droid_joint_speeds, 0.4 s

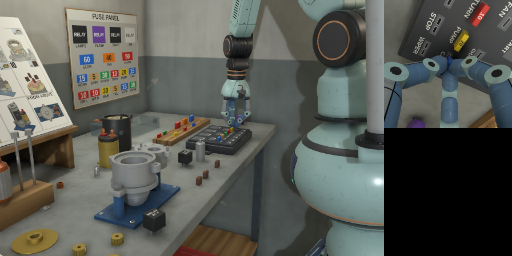R joints 35 29 124 13 20 -48, 307 -236 50, 1 -1 -100, 100 1 1, 0, tips 0 -9 145, 4 6 143, -5 6 144. Torso joints 282. Base. Camera -36 836 329, 41 -88 -26, -91 -42 0

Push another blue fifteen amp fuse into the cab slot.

[0.00, 0.08, -0.02, 0.04, -0.06, -0.04, 0.69, 0.000, 0.000, 0.000, 0.000, 0.000, 0.000, 0.000, 0.000, 0.000, 0.000, 0.000, 0.000, 0.000]
